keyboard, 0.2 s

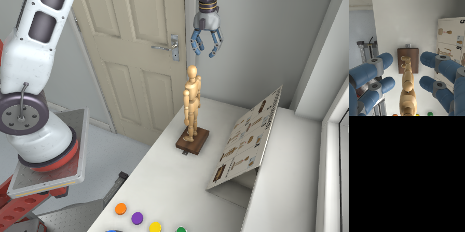R 100 378 781, 2 100 6, 88 1 -47, 34, tips 18 -25 147, 18 25 147, -18 25 147, -18 -25 146. Base. Camera 774, -4 67 74, 100 7 0

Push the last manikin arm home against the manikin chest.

> d6 r7 w11
